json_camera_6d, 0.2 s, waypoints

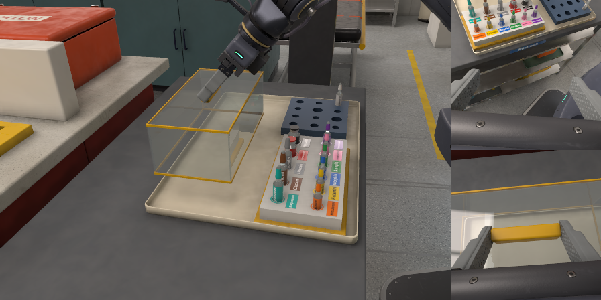R -25 -122 783, -59 58 56, 28 -50 82, 80. L 430 -82 510, -47 30 83, 70 -45 56, 110. Camera 1287, -4 -86 -51
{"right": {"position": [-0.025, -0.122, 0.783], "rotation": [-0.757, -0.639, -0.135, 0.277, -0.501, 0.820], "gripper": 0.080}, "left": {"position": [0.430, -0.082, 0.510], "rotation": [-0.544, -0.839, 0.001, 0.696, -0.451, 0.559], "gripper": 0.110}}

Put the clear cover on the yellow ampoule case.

{"right": {"position": [-0.002, -0.152, 0.755], "rotation": [-0.753, -0.644, -0.136, 0.277, -0.497, 0.823], "gripper": 0.071}, "left": {"position": [0.430, -0.082, 0.510], "rotation": [-0.544, -0.839, 0.001, 0.696, -0.450, 0.560], "gripper": 0.110}}
